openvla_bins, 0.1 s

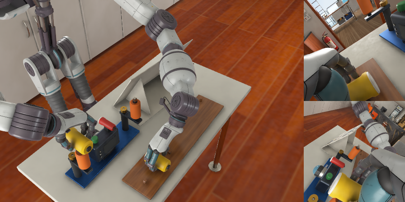R -242 126 988, 4 68 73, 63 -59 51, 47, tips 21 24 153, 34 92 155, 9 92 154. L 26 230 1201, -5 76 65, 59 -50 63, 62, tips 22 -17 153, 34 -99 155, 9 -99 154. Base. Camera 1080, 0 -71 -70

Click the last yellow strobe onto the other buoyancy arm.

128 128 128 128 128 128 70 126 112 133 128 136 130 128 135 130 128 128 128 128 128 128 112 128 126 128 128 130 128 128 130 128 128 128 128
